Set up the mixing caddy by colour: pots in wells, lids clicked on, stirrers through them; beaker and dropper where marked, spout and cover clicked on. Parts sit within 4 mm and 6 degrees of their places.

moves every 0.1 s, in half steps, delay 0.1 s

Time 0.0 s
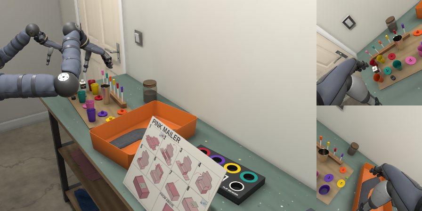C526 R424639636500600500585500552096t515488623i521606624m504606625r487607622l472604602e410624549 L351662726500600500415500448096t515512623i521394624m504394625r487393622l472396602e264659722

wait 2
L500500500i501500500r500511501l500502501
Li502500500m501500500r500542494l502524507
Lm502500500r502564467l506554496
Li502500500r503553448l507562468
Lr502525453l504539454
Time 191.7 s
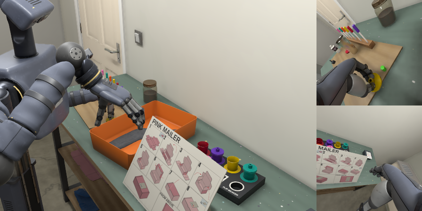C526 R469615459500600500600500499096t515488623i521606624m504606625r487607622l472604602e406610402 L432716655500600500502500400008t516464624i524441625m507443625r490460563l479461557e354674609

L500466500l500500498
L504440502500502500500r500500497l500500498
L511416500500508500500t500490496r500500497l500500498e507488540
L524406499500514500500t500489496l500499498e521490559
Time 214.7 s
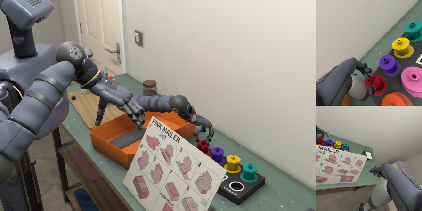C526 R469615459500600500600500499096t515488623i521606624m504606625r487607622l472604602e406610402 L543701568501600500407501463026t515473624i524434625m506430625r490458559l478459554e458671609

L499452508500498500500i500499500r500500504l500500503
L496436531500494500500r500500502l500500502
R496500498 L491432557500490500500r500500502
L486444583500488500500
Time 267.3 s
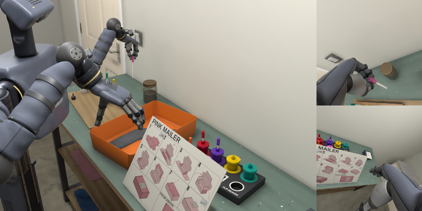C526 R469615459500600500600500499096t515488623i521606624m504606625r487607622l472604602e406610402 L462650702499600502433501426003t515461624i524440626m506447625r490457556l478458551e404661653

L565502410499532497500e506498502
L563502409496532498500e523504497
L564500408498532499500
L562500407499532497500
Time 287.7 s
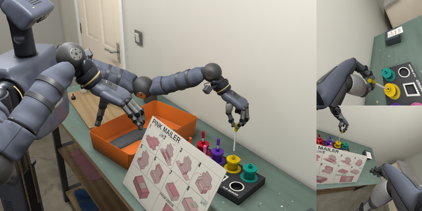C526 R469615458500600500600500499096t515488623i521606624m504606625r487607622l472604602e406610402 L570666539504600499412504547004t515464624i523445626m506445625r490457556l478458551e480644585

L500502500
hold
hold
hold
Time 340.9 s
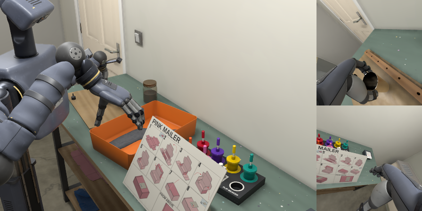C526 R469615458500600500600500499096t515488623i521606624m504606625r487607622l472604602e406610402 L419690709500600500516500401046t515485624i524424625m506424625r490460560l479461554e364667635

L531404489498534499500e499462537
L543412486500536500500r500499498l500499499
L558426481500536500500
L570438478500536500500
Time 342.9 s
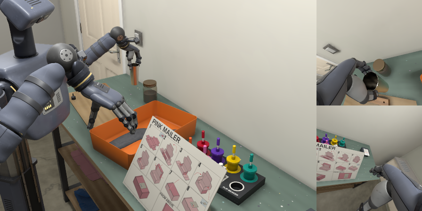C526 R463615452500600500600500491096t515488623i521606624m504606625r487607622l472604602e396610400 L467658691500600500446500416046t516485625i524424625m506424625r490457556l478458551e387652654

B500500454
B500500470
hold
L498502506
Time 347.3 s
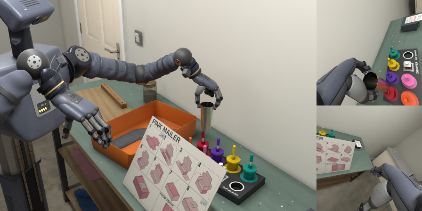C526 R450615439500600500597500478096t515488623i521606624m504606625r487607622l472604602e376610398 L547655561499600501401499515046t516485625i524424625m507424625r490457556l478458551e478644620

L546504398498526499500
L545512400499526497500
L545518400499526497500
L544532403498524499500
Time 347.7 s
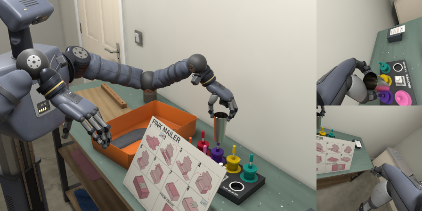C526 R450615439500600500597500478096t515488623i521606624m504606625r487607622l472604602e376610398 L557656539499600500406499534046t516485625i524424625m507424625r490457556l478458551e487644600

L539544408498522499500
L535560419499522497500
L531576433499522497500
L523584451498518499500
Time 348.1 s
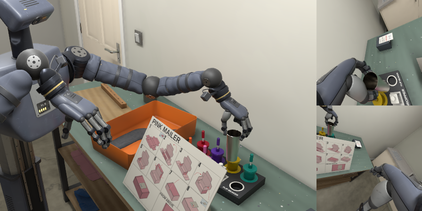C526 R450615439500600500597500478096t515488623i521606624m504606625r487607622l472604602e376610398 L566666519500600501414499550046t516485625i524424625m507424625r490457556l478458551e490644583

L513582471498514499500
L506568487498512499500
L502550496498508499500
L502528501500504500500
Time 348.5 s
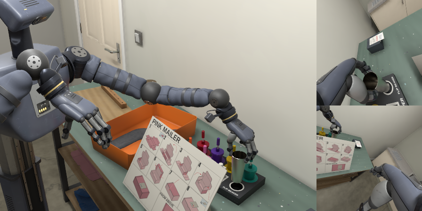C526 R450615439500600500597500478096t515488623i521606624m504606625r487607622l472604602e376610398 L569682511500600500420500561046t516485625i524424625m507424625r490457556l478458551e489646575

L499512502500502500500
hold
hold
L499500502
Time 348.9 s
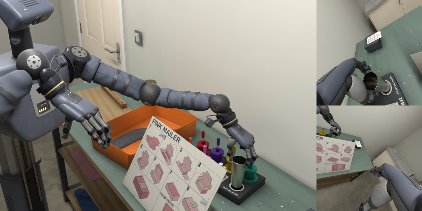C526 R450615439500600500597500478096t515488623i521606624m504606625r487607622l472604602e376610398 L569686511500600500422500562046t516485625i524424625m507424625r490457556l478458551e488648574

L501506503501500498500t500485498
L503510503
L502514501
L500516500
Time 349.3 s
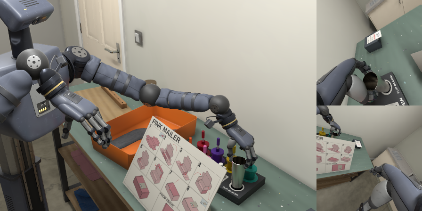C526 R450615439500600500597500478096t515488623i521606624m504606625r487607622l472604602e376610398 L570688511501600500422500562046t515485625i524424625m507424625r490457556l478458551e488648575

L500522500
L500524500
L498520499
L499514502
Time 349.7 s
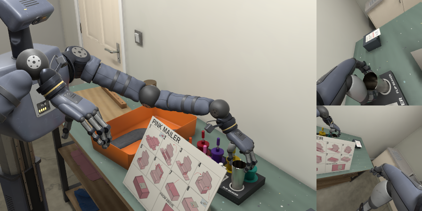C526 R450615439500600500597500478096t515488623i521606624m504606625r487607622l472604602e376610398 L570692511501600500422500562046t515485625i524424625m507424625r490457556l478458551e487649574

L500506500
hold
hold
hold
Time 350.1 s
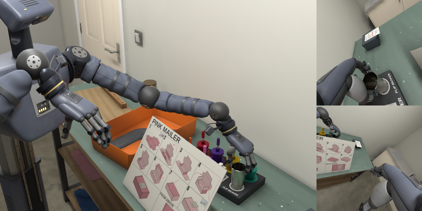C526 R450615439500600500597500478096t515488623i521606624m504606625r487607622l472604602e376610398 L570694511501600500422500562046t515485625i524424625m507424625r490457556l478458551e487650573

Lt501492499i499504500m500504499
L499498502t501500500i500501500m500501500
Lt500502500i500499500m500498500
Lt500503500i500497500m500497500
Lt500503500i500496500m500496500
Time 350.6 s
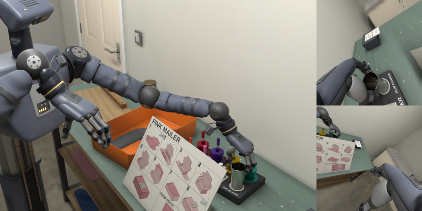C526 R450615439500600500597500478096t515488623i521606624m504606625r487607622l472604602e376610398 L570694511501600500422500562049t516487625i524423626m506422626r490457556l478458551e487650574

Lt500504500i500494500m500494500r500501502l500501501
Lt500503500r501503503l501503503
Lt500501500m500497500r500502506l500501504
L500496500r500501504l501501503
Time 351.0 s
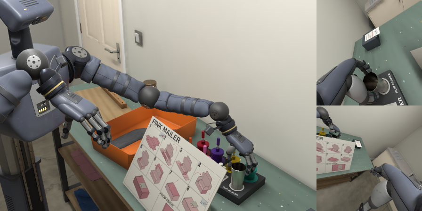C526 R450615439500600500597500478096t515488623i521606624m504606625r487607622l472604602e376610398 L570694511501600500422500562059t515491625i524417626m507417626r490459558l478460553e487650574

L499474502502498501500r500500503l500499504
L498450510502496501500r500500502l501501504
L489442537500490500500r500500502l501501504
L480446568500486500500r500500502
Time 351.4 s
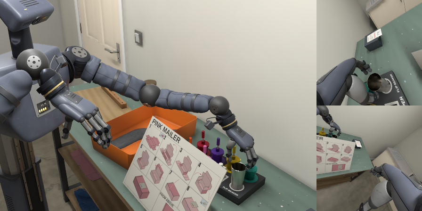C526 R450615439500600500597500478096t515488623i521606624m504606625r487607622l472604602e376610398 L569687513500600501420500560059t515490625i524416626m507416626r490460562l479460558e488649575

L474460591500482500500r500500502
L469474602500480500500t500496500i500504500m500504500r500500503l500500501e482512599
L466488605499480502500t500488500i500511500m500511500r500500502e475510600
L465494602499480502500t500496500i499502500m500502500r500500501e468508595
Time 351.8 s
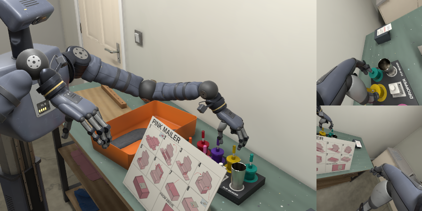C526 R450615440500600500597500478096t515488623i521606624m504606625r487607622l472604602e376610398 L563679533501600501413501549055t516489625i524418626m507418626r490460565l479461560e485651593

L463496602499478502500i500502500m500502500e464502594
L460498603501478503500t500496500i500504500m500504500
L460500603502478501500t500496500m500506500
L459502602500478500500
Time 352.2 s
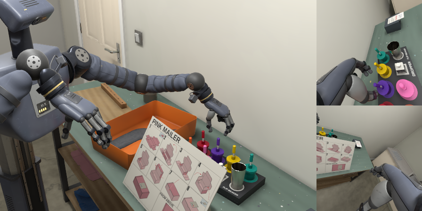C526 R450615439500600500597500478096t515488623i521606624m504606625r487607622l472604602e376610398 L555678555501600501406500534043t515483625i524424626m507424626r490460566l479461560e477652614

L457502601499478502500t500497499i500503499m500502499
L456500598499476502500t500491498i499505499m500505498r500500498l500500498
L452500597500476500500t499499500i499500500m500501500r500500501l500500499
L451500594502478501500i500499500r500500501l501500500
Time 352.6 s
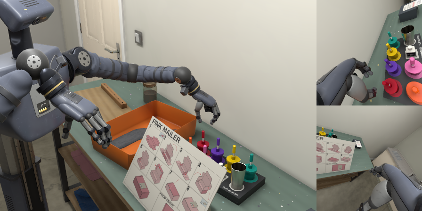C526 R450615440500600500597500478096t515488623i521606624m504606625r487607622l472604602e376610398 L545679577501600500401501516031t516476624i524430625m507430624r490460565l479461559e465646634

L459498576501482503500m500498501r500500501l500500501e456410566
L467500556499484502500e466428544
L474502545499486502500e464476528
L470504550501488503500e452536516
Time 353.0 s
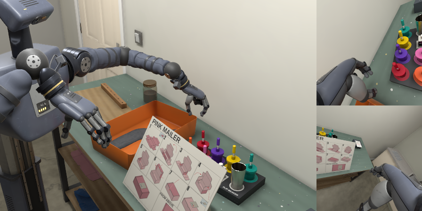C526 R450615440500600500597500478096t515488623i521606624m504606625r487607622l472604602e376610398 L537678592501600500400501503035t515479625i524428625m507428625r490460566l478461560e455630648

L457502569502482501500
L446500590502476501500
L441500597502474501500
L438500595500474500500
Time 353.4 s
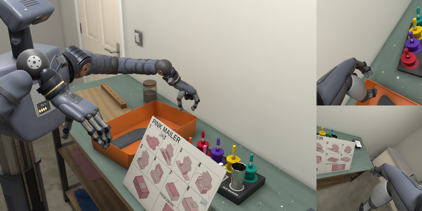C526 R450615439500600500597500478096t515488623i521606624m504606625r487607622l472604602e376610398 L527678608500600500401500489035t515479625i524428625m507428625r490460566l478461560e440642651

L435500590500474500500
L434500587502472501500e416532497
L435500585502472501500
L433502585502474501500
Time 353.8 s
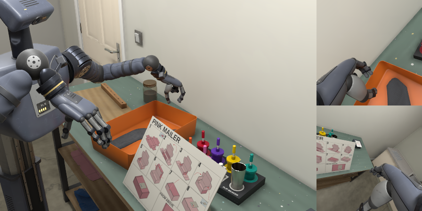C526 R450615439500600500597500478096t515488623i521606624m504606625r487607622l472604602e376610398 L513678627500600500405500469035t515479625i524428625m507428625r490460566l478461560e420653651

L430502583501474503500
L428500582499474502500e424512485
L427500580500474500500e425508483
L424502576502474501500e429508478
